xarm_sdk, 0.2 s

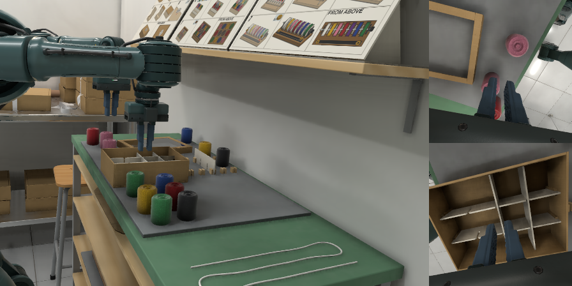R 442 -109 96, 0 0 -100, 99 -17 0, 13. L 451 155 145, -1 0 -100, -100 0 1, 13. Base. Camera -68 -1077 369, 60 77 -22, 80 -60 9
right.set_servo_cartesian([442.0, -109.0, 96.2, -180.0, -0.1, 80.1])
right.set_gripper_position(103)
left.set_servo_cartesian([451.4, 155.0, 145.5, 179.4, 0.1, -89.9])
left.set_gripper_position(100)
base.move(0.0, 0.0, 0.0)

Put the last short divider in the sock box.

right.set_servo_cartesian([442.1, -109.1, 96.0, -180.0, 0.0, 80.1])
left.set_servo_cartesian([451.4, 154.8, 145.4, 179.4, 0.2, -89.9])
base.move(1.1, -7.1, -1.8)
